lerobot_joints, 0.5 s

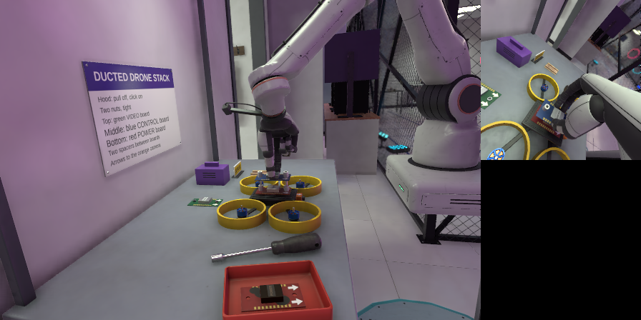R joints -25 21 112 -61 83 111, 533 72 966, 1 -3 -100, 3 -100 3, 26, tips 21 43 177, 33 90 178, 9 90 178, -14 61 80, -31 59 72. Torso joints 562. Base. Camera 383 887 1215, 28 -93 -25, -96 -27 -8
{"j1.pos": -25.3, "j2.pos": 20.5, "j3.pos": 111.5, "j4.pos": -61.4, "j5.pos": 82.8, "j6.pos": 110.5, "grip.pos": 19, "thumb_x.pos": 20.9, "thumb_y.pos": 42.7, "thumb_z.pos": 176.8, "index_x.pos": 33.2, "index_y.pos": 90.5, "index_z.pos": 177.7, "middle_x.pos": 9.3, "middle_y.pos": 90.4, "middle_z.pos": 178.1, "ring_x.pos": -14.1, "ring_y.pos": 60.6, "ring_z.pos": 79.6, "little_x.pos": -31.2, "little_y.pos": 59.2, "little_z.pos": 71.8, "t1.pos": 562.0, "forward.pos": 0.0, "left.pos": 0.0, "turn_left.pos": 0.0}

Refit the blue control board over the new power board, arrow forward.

{"j1.pos": -25.1, "j2.pos": 20.2, "j3.pos": 112.6, "j4.pos": -60.9, "j5.pos": 80.7, "j6.pos": 112.2, "grip.pos": 9, "thumb_x.pos": 21.4, "thumb_y.pos": 56.0, "thumb_z.pos": 173.6, "index_x.pos": 32.4, "index_y.pos": 84.9, "index_z.pos": 176.1, "middle_x.pos": 8.7, "middle_y.pos": 84.3, "middle_z.pos": 175.3, "ring_x.pos": -14.7, "ring_y.pos": 60.3, "ring_z.pos": 79.3, "little_x.pos": -30.7, "little_y.pos": 59.2, "little_z.pos": 71.7, "t1.pos": 562.0, "forward.pos": 0.1, "left.pos": -0.2, "turn_left.pos": 0.0}
